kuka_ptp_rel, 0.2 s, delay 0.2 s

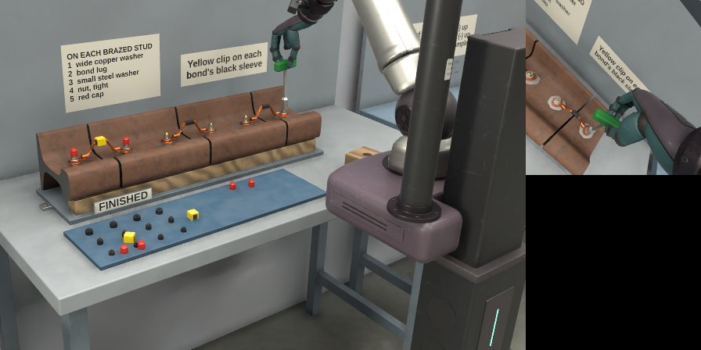R joints 7 45 -28 69 54 49 -64, 684 -178 1045, -2 -1 -100, 98 21 -2, 14, tips 15 33 124, 24 62 125, 5 62 125, -10 43 56, -22 42 51. Torso joints 707. Base. Camera -711 1003 1539, 71 -57 -41, -61 -79 4

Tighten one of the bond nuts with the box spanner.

PTP_REL {A1 -2.19, A2 -2.12, A3 -1.57, A4 5.25, A5 1.21, A6 -6.67, A7 4.62}
GRIP(0.0)
